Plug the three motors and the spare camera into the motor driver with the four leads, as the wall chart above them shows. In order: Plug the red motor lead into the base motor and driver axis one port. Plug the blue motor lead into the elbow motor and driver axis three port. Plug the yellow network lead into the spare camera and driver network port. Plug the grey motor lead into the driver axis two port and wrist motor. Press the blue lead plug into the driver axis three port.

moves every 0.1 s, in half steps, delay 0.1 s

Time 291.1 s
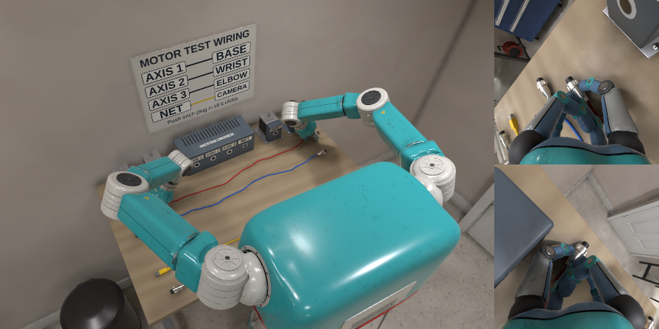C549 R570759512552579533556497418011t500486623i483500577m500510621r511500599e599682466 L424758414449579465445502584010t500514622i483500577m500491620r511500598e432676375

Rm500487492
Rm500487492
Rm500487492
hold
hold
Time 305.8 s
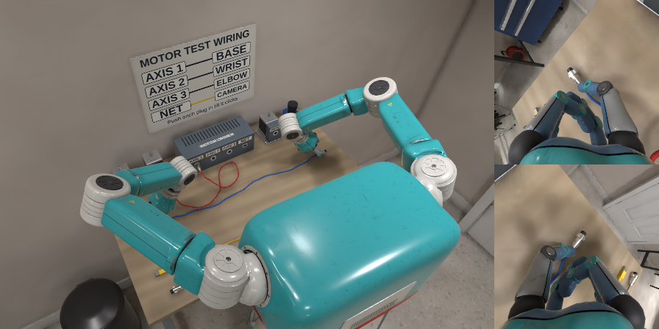C549 R568750485554579529550497414021t500489622i483500577m500523623r511500599e602673467 L427750401448579468450502587021t500511622i483500577m500477623r511500598e425667366

R523518512 L481518489
R520524510500498500500 L485520491
R516526508 L486524492
R511522505 L491524492
R508518502 L496520495
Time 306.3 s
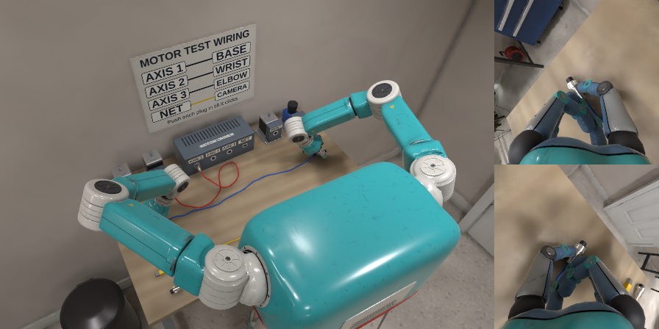C549 R573756488554579530552497414021t500489622i483500577m500523623r511500599e606676467 L422756399448579468450502587021t500511622i483500577m500477623r511500598e424669364

R503510499 L499510497500500500500
R501502498
hold
hold
hold
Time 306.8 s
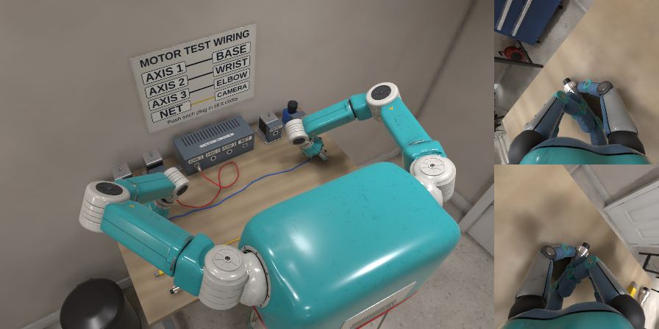C549 R574759488554579530552497414021t500489622i483500577m500523623r511500599e606678467 L422758399448579468450502587021t500511622i483500577m500477623r511500598e424671364

hold
hold
R501498498 L501496498
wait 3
Lm500507501
Lm500511497
Lm500512496
Lm500513494
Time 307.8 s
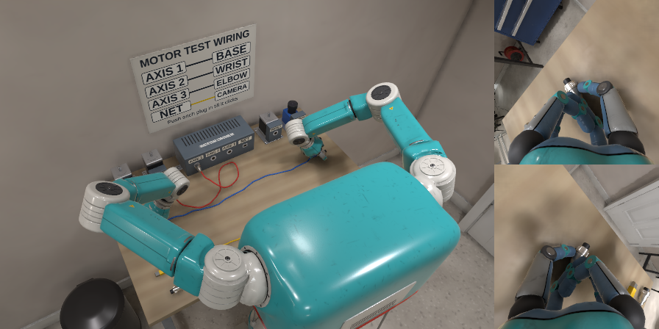C549 R574759488554579530552497414021t500489622i483500577m500523623r511500599e606678467 L422758399448579468450502587016t500511622i483500577m500482624r511500598e424671364

Lt500499499m500512495
Lt500496496m500512494
Lt500494496m500512493
Lt500493495m500513492
hold
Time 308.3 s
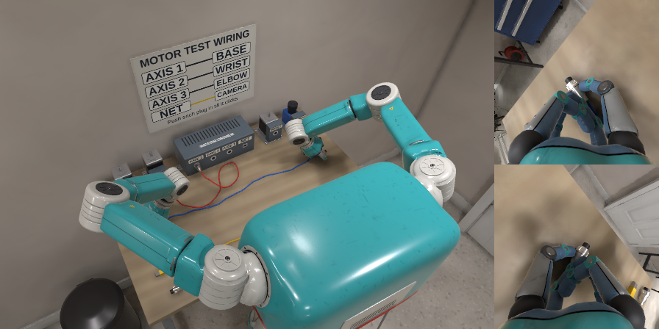C549 R574759488554579530552497414021t500489622i483500577m500523623r511500599e606678467 L422758399448579468450502587010t500514622i483500577m500490620r511500598e424671364

Lt500493496
hold
hold
Rm500493501
Rm500490498
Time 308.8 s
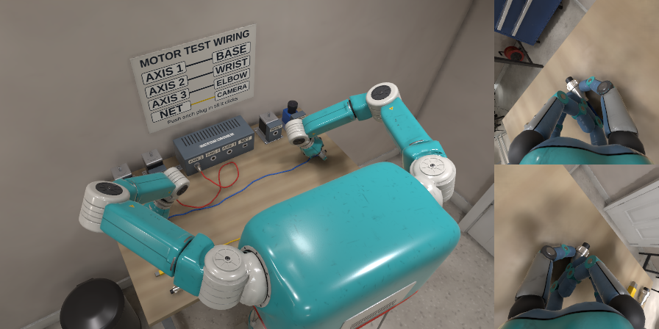C549 R574759488554579530552497414021t500489622i483500577m500523623r511500599e606678467 L422758399448579468450502587010t500514621i483500577m500491620r511500598e424671364

Rm500488497
Rm500490496
Rt500501499m500493497
Rt500504496m500493497
Rm500492496
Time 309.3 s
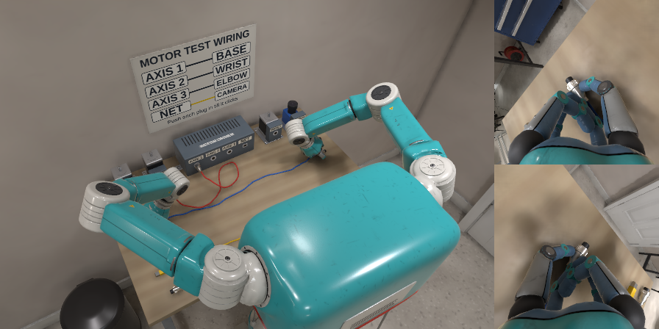C549 R574759488554579530552497414012t500488622i483500577m500513621r511500599e606678467 L422758399448579468450502587010t500514621i483500577m500491620r511500598e424671364

hold
Rt500503497
Rt500502498
Rt500501498
hold
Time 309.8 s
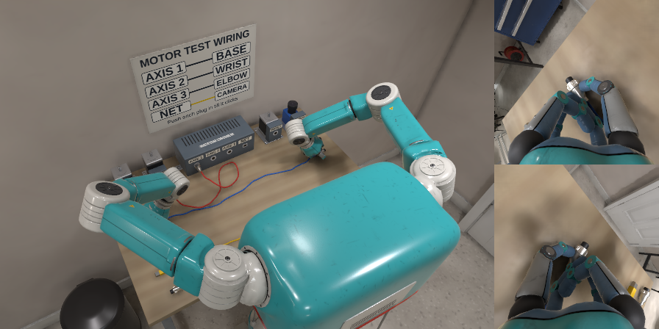C549 R574759488554579530552497414011t500487620i483500577m500512621r511500599e606678467 L422758399448579468450502587010t500514621i483500577m500491620r511500598e424671364

Rt500493500m500507500
Rt500489501m500507500
Rt500489500m500507499
Rt500489500m500510502
Rt500497499
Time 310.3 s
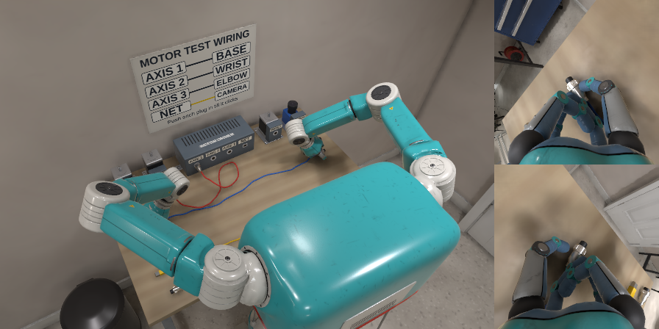C549 R574759488554579530552497414026t500477620i483500577m500517620r511500599e606678467 L422758399448579468450502587010t500514621i483500577m500491620r511500598e424671364

Rt500502498m500505503
Rt500505498
Rt500505498
Rt500503498
Rt500499502
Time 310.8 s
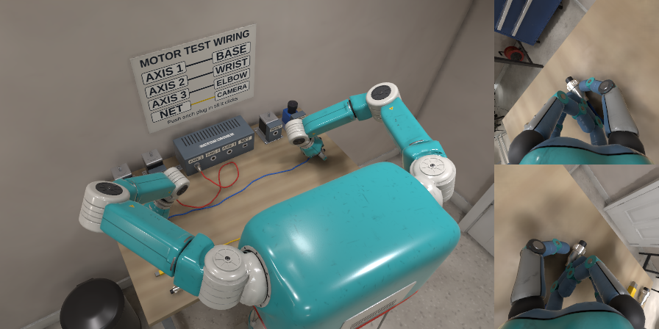C549 R574759488554579530552497414032t500478618i483500577m500524623r511500599e606678467 L422758399448579468450502587010t500515622i483500577m500491620r511500598e424671364

Rt500496504
Rt500495505
Rt500496503
R499494497
R498478496t500499500
